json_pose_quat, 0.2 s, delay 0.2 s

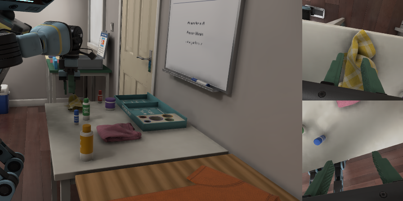R 397 -318 981, 0 1 -100, 0 -100 -1, 70. L 392 118 851, 1 -1 -100, 100 5 1, 32. Base. Camera 390 -1451 1248, 28 92 -26, 96 -27 7
{"right": {"position": [0.397, -0.318, 0.981], "rotation": [0.003, -1.000, -0.002, 0.001], "gripper": 0.070}, "left": {"position": [0.392, 0.118, 0.851], "rotation": [0.006, 0.690, 0.723, 0.000], "gripper": 0.032}, "base": [0.000, 0.000, 0.000]}

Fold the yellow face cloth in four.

{"left": {"position": [0.392, 0.118, 0.890], "rotation": [0.006, 0.728, 0.685, -0.001]}}
